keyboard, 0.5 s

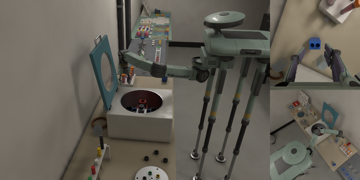R -90 903 1621, 0 100 0, 90 0 43, 60. Base. Camera 1036, 0 52 86, 100 0 0

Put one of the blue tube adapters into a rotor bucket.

> f17
